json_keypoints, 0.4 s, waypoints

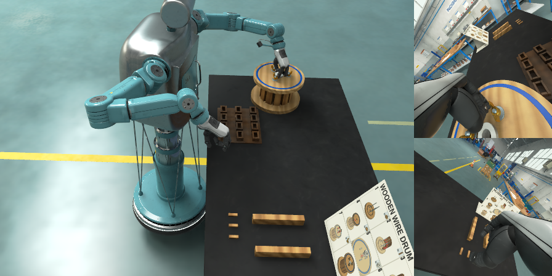R 364 -416 1164, 0 1 -100, 100 -1 0, 26, tips 15 18 124, 15 75 125, 6 43 74. L 503 282 1028, 0 0 -100, -70 72 0, 0, tips 21 -43 80, 18 -44 123, 6 -43 74. Base. Camera 581 -1382 2157, -18 70 -69, 96 28 2
{"right": {"points": [363.6, -416.5, 1283.7, 341.1, -415.7, 1163.7, 386.8, -416.0, 1163.8], "thumb": [15.5, 18.4, 124.2], "index": [15.5, 75.0, 125.3], "middle": [5.9, 43.4, 74.3]}, "left": {"points": [502.5, 282.0, 1148.4, 495.7, 289.4, 1028.4, 509.6, 275.0, 1028.4], "thumb": [21.4, -43.4, 80.5], "index": [17.9, -43.9, 123.1], "middle": [6.0, -43.3, 74.3]}, "base": [0.0, 0.0, 0.000]}

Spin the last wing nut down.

{"right": {"points": [363.2, -416.8, 1283.7, 341.0, -416.0, 1163.7, 386.3, -416.2, 1163.8], "thumb": [15.3, 18.5, 124.2], "index": [15.4, 75.1, 125.3], "middle": [5.7, 43.5, 74.2]}, "left": {"points": [468.8, 277.3, 1147.6, 461.7, 284.6, 1027.6, 475.6, 270.2, 1027.6], "thumb": [21.7, -44.5, 80.1], "index": [16.7, -49.1, 124.5], "middle": [6.1, -43.1, 74.2]}, "base": [-0.1, -0.1, 0.000]}
